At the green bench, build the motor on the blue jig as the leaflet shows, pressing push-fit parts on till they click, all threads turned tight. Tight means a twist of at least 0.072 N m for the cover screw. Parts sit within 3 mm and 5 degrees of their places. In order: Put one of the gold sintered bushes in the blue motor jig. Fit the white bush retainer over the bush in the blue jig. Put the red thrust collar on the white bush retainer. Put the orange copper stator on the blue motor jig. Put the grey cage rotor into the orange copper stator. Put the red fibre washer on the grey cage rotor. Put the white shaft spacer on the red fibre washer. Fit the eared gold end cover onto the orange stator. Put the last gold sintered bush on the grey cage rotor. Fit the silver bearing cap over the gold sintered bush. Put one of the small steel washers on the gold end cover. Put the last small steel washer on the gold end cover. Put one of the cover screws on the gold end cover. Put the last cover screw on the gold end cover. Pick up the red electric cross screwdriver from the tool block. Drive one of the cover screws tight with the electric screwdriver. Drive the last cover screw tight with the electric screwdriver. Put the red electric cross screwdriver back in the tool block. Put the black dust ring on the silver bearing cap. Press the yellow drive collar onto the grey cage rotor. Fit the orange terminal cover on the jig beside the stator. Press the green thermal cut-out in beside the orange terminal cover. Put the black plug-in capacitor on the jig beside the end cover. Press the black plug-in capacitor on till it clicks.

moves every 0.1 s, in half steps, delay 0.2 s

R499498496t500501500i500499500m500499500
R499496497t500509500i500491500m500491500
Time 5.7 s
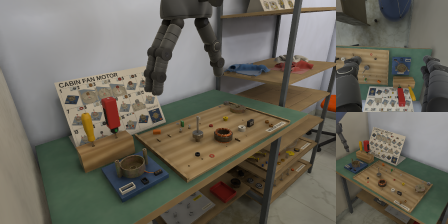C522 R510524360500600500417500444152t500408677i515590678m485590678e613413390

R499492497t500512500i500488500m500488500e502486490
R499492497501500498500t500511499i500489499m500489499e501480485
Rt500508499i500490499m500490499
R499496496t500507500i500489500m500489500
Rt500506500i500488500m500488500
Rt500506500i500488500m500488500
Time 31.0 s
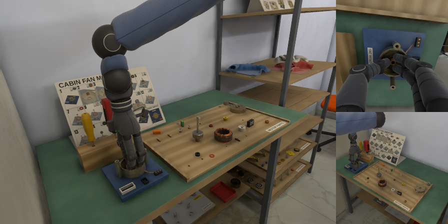C522 R465596386502600497559497419006t500484676i515512678m485513678e557465419

R499502497
hold
hold
R501502498t500502500i500498500m500498500
R501504498501500498500t500505499i500496499m500496499
R501506498t500508497i500493498m500493498
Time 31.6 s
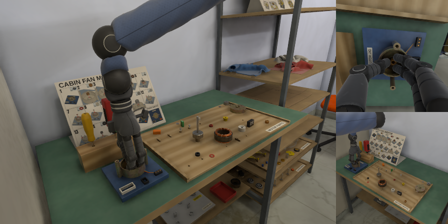C522 R465596386502600497559497419005t500485676i515512678m485513678e557466418

R499506497t500509496i500493497m500493497
R499506497500500500500i500494498m500494498
Rt500506498m500495499
R501506498t500502500i500498500m500499501
Rt500501500
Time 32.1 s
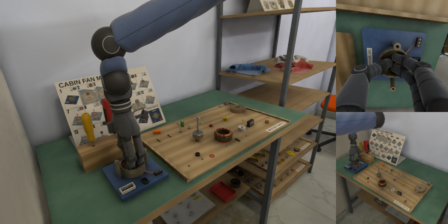C522 R465597386503600497559496419000t500489675i515509677m485508676e556466418

hold
hold
R499498497i500499500m500501500
R499488497t500499500i500502500m500504500
Rt500496501i500505501m500507501
R501492496t500494501i500506501m500507501
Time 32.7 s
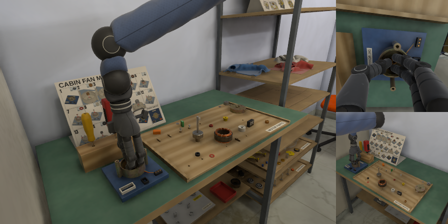C522 R465596386503600497559496419000t500489676i515509677m485508677e556466418

hold
hold
R499482497
R501464498t500497500i500504500m500503500
R503442499m500503500e508462507
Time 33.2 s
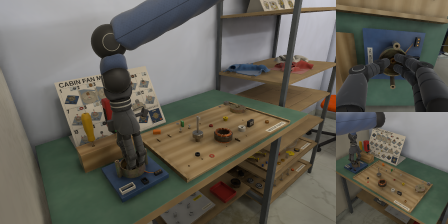C522 R465595386502600497559496419010t500483676i515515678m485515678e557464418

R509430503e511456510
R526420512
R547418524500500500500e543410522
R569428538e564412528
R586448544500500500500e583446530
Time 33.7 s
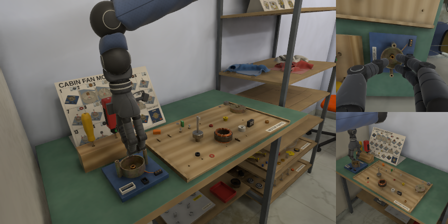C522 R469578388502600497559497419016t500480676i515519678m485518678e564449423

R597472548e596478533
R599480555500500500500e600482530
R602494554
R600502552503500499500
R600506552
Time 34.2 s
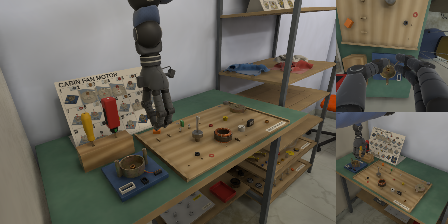C522 R493568401501600498559498419016t500480676i515519678m485518678e590439431

R598510551502500501500e603502514
R598514551e605502511
R600514552e612520507
R600516552
R600516552502500501500
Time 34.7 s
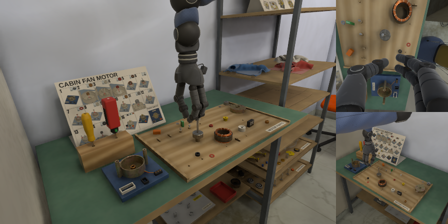C522 R520571416500600500559500419016t500480676i515519678m485518678e619441435

R598514553
R600516552e600508490
R598516551503500499500e597508486
R597516550e594510483
R595518550e592510481
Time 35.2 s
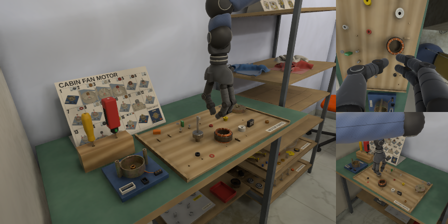C522 R547576431499600500559501419016t500480676i515519678m485518678e648443432

R587516547502500501500e578508479
R572524537e564510483
R555528529
R532530516
R516530504
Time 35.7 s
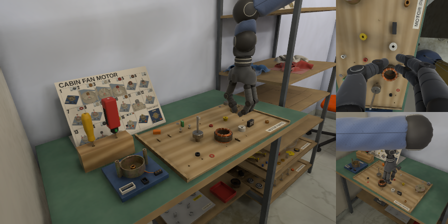C522 R570582443499600501559502419016t500480676i515519678m485518678e666446428

R504514499
hold
hold
hold
hold
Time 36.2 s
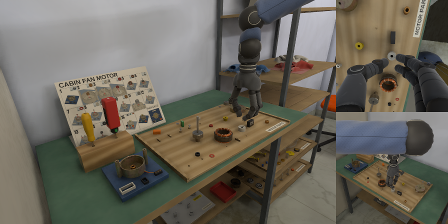C522 R574588445499600501559501419016t500480676i515519678m485518678e667448427

hold
R498496499
hold
hold
hold
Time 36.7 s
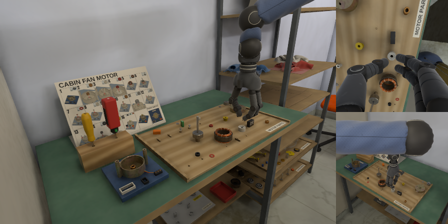C522 R574588445499600501559502419016t500480676i515519678m485518678e667448427

R498508495
R497518497502502501500
R497528497
R497530497
R497530497
R499524497
